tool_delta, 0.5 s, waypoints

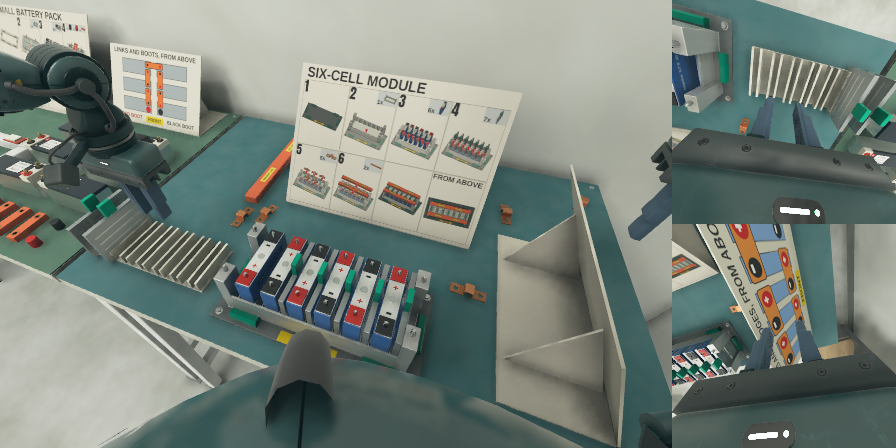R 377 259 225, 0 100 0, 91 0 -42, 33. L -302 345 356, 1 100 1, -94 1 35, 27. Base. Head -5 47. Camera 492, 0 73 68, 100 0 0

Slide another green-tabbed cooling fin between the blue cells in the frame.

R500500500 L502638502499500499500 B500500500
